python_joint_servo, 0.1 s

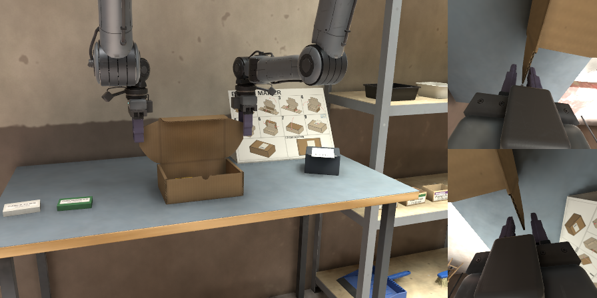R joints 7 -1 -9 83 -6 -91 -73, 467 -174 169, -1 0 -100, 100 -5 -1, 36. L joints 13 1 -2 76 -50 -89 -38, 476 178 169, -1 1 -100, -100 2 1, 26. Torso joints 696. Base. Camera -779 305 467, 92 -30 -26, -31 -95 0
right.servo_j([0.123, -0.017, -0.151, 1.453, -0.098, -1.584, -1.270])
right.gripper.move(0.036)
left.servo_j([0.231, 0.009, -0.040, 1.324, -0.878, -1.557, -0.672])
left.gripper.move(0.026)
torso.move(0.696)
base.move(0.000, 0.000, 0.000)

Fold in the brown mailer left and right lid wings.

right.servo_j([0.125, -0.017, -0.151, 1.449, -0.099, -1.582, -1.269])
right.gripper.move(0.032)
left.servo_j([0.231, 0.007, -0.038, 1.322, -0.882, -1.552, -0.676])
left.gripper.move(0.022)
